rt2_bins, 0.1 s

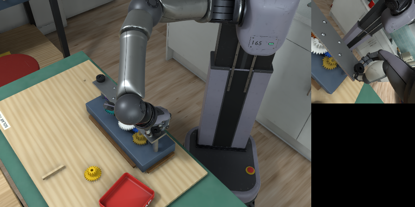R 449 -316 1013, 0 0 -100, -79 62 0, 28, tips 14 19 104, 20 60 105, 5 59 105, -8 37 47. Base. Camera 1004 -264 1730, -67 -6 -74, -10 99 1

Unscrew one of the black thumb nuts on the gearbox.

0 128 128 128 128 128 87 149 128 128 128 129 129 128 128 128 128 128 128 129 128 128 128
